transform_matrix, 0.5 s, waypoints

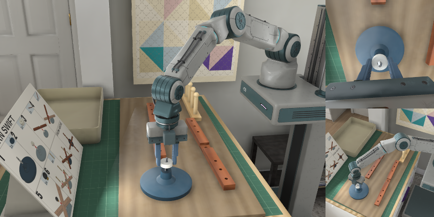R 602 414 897, 0 1 -100, -100 -4 0, 37. Base. Camera 734 1203 1418, -14 -91 -40, -99 14 1
matrix: 0.036 -0.999 -0.001 0.602 -0.999 -0.036 0.012 0.414 -0.012 0.000 -1.000 0.897; gripper: 0.037
base: 0.000 0.000 0.000

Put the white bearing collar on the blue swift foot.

matrix: 0.036 -0.999 -0.001 0.602 -0.999 -0.036 0.012 0.414 -0.012 0.000 -1.000 0.883; gripper: 0.027
